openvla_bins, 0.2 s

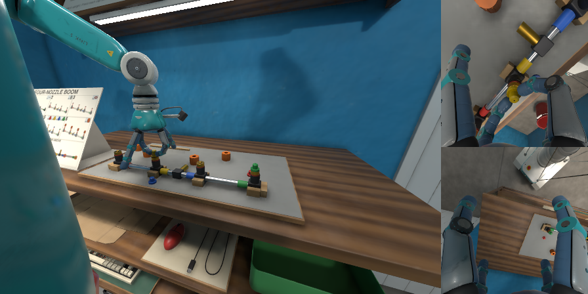R 264 -159 76, 0 95 32, -68 -24 69, 126, tips 0 -73 123, 72 0 123, 0 72 123, -72 0 123. L -187 23 417, -1 94 33, 91 14 -39, 15, tips 0 15 111, 80 0 120, 0 -14 112, -87 0 116. Base. Head 47 19. Camera 235, 0 -95 -33

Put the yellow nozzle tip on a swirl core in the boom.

128 128 128 128 128 128 255 128 128 128 128 128 128 128 128 128 128 128 128 128 130 128 128 128 128 0 128 128 128 128 128 128 128 128 128 128 128 128 128 128 128 128 128
